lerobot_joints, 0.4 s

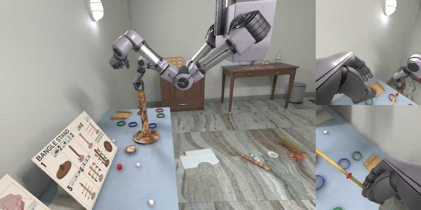R joints 36 6 78 6 -97 -3, 591 -314 1004, -34 -2 -94, 94 3 -34, 3, tips 15 37 124, 21 55 125, 5 54 125, -12 43 56, -28 41 50. L joints 48 -11 89 44 -94 10, 625 -5 1243, -20 -67 -71, -86 47 -20, 23, tips 15 -28 124, 22 -66 125, 5 -66 125, -11 -40 66, -27 -38 60. Torso joints 564. Base. Camera 389 993 1380, 6 -93 -36, -100 -4 -7
{"right_j1.pos": 36.0, "right_j2.pos": 5.6, "right_j3.pos": 77.7, "right_j4.pos": 5.7, "right_j5.pos": -96.7, "right_j6.pos": -3.0, "right_grip.pos": 3, "right_thumb_x.pos": 15.0, "right_thumb_y.pos": 37.2, "right_thumb_z.pos": 124.1, "right_index_x.pos": 21.2, "right_index_y.pos": 55.4, "right_index_z.pos": 125.0, "right_middle_x.pos": 5.0, "right_middle_y.pos": 54.5, "right_middle_z.pos": 124.8, "right_ring_x.pos": -11.8, "right_ring_y.pos": 43.0, "right_ring_z.pos": 55.7, "right_little_x.pos": -27.8, "right_little_y.pos": 40.5, "right_little_z.pos": 50.5, "left_j1.pos": 47.6, "left_j2.pos": -11.4, "left_j3.pos": 89.1, "left_j4.pos": 43.9, "left_j5.pos": -94.5, "left_j6.pos": 9.7, "left_grip.pos": 24, "left_thumb_x.pos": 14.9, "left_thumb_y.pos": -27.6, "left_thumb_z.pos": 124.3, "left_index_x.pos": 22.1, "left_index_y.pos": -65.6, "left_index_z.pos": 125.1, "left_middle_x.pos": 5.0, "left_middle_y.pos": -66.1, "left_middle_z.pos": 125.2, "left_ring_x.pos": -11.3, "left_ring_y.pos": -40.1, "left_ring_z.pos": 66.0, "left_little_x.pos": -27.1, "left_little_y.pos": -37.7, "left_little_z.pos": 59.7, "t1.pos": 563.7, "forward.pos": 0.0, "left.pos": 0.0, "turn_left.pos": 0.0}

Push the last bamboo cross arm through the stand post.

{"right_j1.pos": 36.2, "right_j2.pos": 5.7, "right_j3.pos": 77.4, "right_j4.pos": 5.7, "right_j5.pos": -96.7, "right_j6.pos": -3.0, "right_grip.pos": 0, "right_thumb_x.pos": 16.7, "right_thumb_y.pos": 52.7, "right_thumb_z.pos": 118.1, "right_index_x.pos": 20.1, "right_index_y.pos": 48.2, "right_index_z.pos": 122.3, "right_middle_x.pos": 5.0, "right_middle_y.pos": 47.0, "right_middle_z.pos": 121.1, "right_ring_x.pos": -11.6, "right_ring_y.pos": 43.1, "right_ring_z.pos": 55.7, "right_little_x.pos": -27.4, "right_little_y.pos": 39.8, "right_little_z.pos": 51.1, "left_j1.pos": 47.7, "left_j2.pos": -11.5, "left_j3.pos": 88.9, "left_j4.pos": 43.9, "left_j5.pos": -94.3, "left_j6.pos": 9.7, "left_grip.pos": 24, "left_thumb_x.pos": 14.7, "left_thumb_y.pos": -27.7, "left_thumb_z.pos": 123.9, "left_index_x.pos": 21.7, "left_index_y.pos": -65.8, "left_index_z.pos": 125.1, "left_middle_x.pos": 5.0, "left_middle_y.pos": -65.9, "left_middle_z.pos": 125.1, "left_ring_x.pos": -11.4, "left_ring_y.pos": -40.1, "left_ring_z.pos": 66.1, "left_little_x.pos": -27.1, "left_little_y.pos": -37.7, "left_little_z.pos": 59.8, "t1.pos": 563.7, "forward.pos": -77.8, "left.pos": 51.8, "turn_left.pos": -0.1}
